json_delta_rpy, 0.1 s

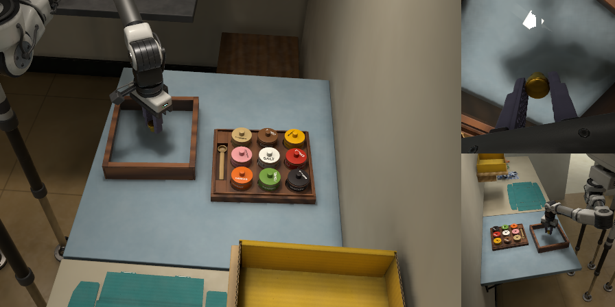R 549 -19 66, -1 -1 -100, -63 78 0, 25. Base. Camera 624 -968 1026, 9 65 -75, 99 -11 2

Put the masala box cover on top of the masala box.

{"arm": {"position": {"x": 0.7, "y": -0.4, "z": 1.9}, "grip": 0.13}}
